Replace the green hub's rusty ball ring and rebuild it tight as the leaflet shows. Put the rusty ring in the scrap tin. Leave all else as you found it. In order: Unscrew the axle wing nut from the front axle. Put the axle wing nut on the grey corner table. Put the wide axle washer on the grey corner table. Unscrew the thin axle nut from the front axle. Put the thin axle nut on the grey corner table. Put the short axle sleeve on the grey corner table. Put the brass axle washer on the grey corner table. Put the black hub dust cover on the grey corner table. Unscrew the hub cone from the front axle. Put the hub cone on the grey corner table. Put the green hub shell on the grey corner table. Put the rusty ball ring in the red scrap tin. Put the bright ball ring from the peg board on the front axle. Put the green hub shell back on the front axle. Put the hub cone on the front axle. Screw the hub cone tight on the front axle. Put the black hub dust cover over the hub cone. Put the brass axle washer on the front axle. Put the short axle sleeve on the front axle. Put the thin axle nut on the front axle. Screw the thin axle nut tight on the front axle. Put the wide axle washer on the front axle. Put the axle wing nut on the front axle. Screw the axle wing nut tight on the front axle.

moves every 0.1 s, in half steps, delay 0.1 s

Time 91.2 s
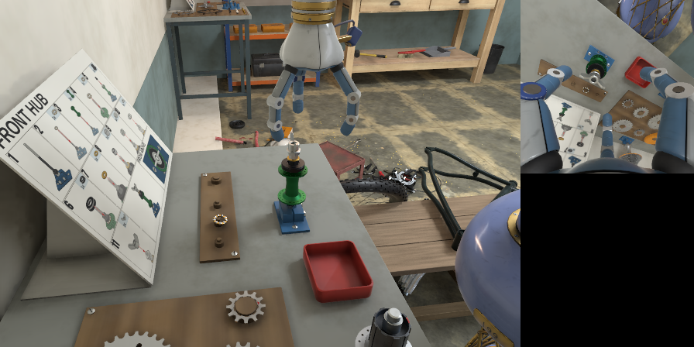C532 R518559387500600500514500401104t500437647i551529647m449529647e595490410

Rt500508500i491494500m509494500
Rt500508499i490494498m510494498
Rt500508499i491495496m509495496
Rt500508500i496498498m505498498
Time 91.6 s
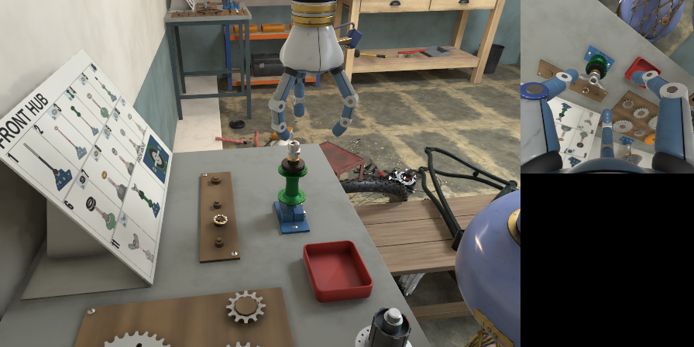C532 R518560387500600500514500401080t500447647i539523646m461522646e595490410

Rt500509500i498499498m502499498
R500500500t500504500i494497498m505497498
Rt500516497i479488492m520488492
Rt500504497i501500500m499500500
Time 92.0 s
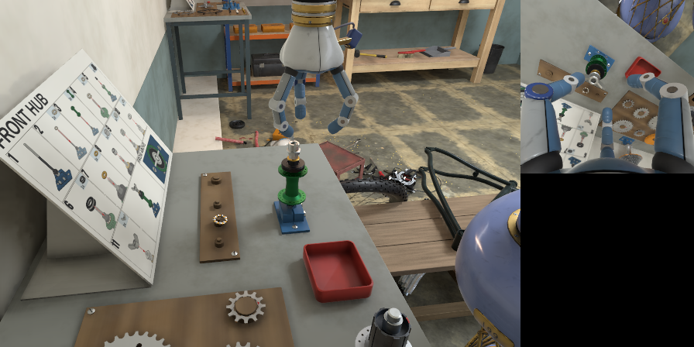C532 R518560387500600500514500401065t500455646i533519643m467519643e595490410

R501510497t500510498i494496498m507496498
R504534494500502500500t500496499i511506503m489506503
R504548494
R503546497500502500500m492505502
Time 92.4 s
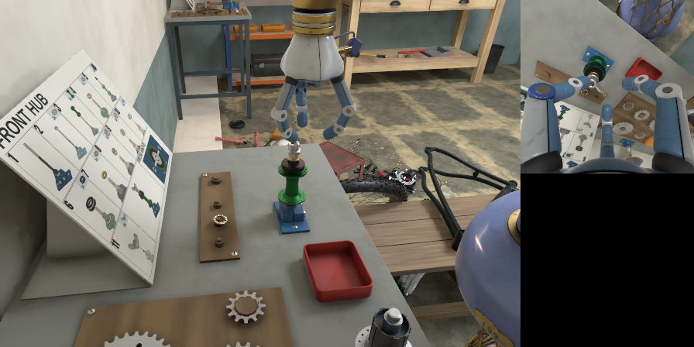C532 R518564386500600500513500401055t500463644i530517642m470517642e595490410

R500530500500502500500
R493514503
R488504507
R483500507
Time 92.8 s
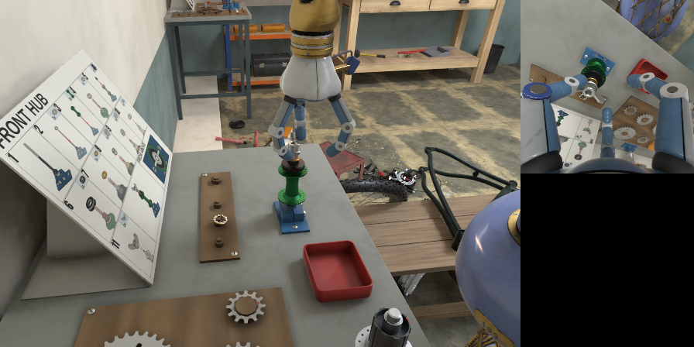C532 R517570387500600500512500401065t500459643i535520643m465520643e593492411

R483498505
R481500501
R478500500
R474498495t500498500
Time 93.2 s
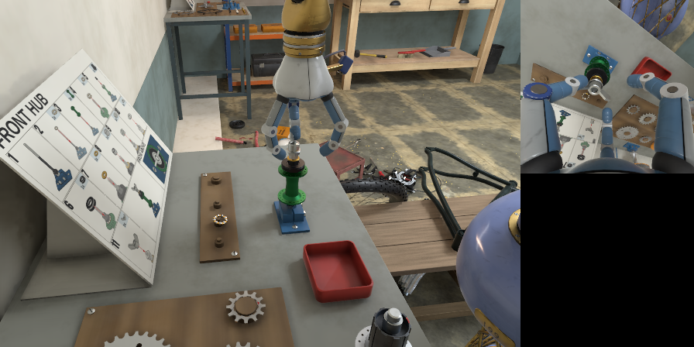C532 R515570387501600500511500401064t500461643i535520643m465520643e591493412

R469498487501502502500
R465500478501512502500
R471500466500520500500t500499500
R484498461500524500500
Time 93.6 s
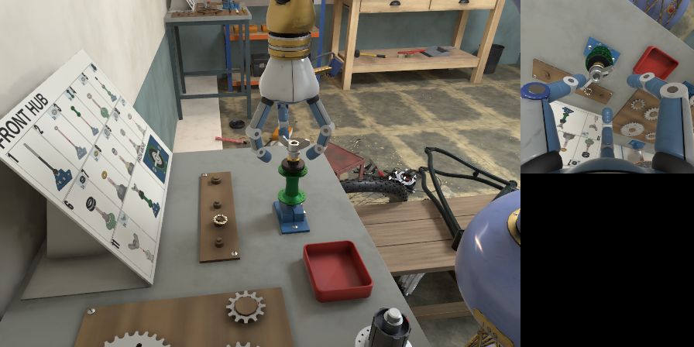C532 R509570384500600500505500400067t500457643i535520643m465520643e586493410

R497498462500524500500
R510498468501524502500t500503499
R521498478501526502500t500505499
R531500492500526500500
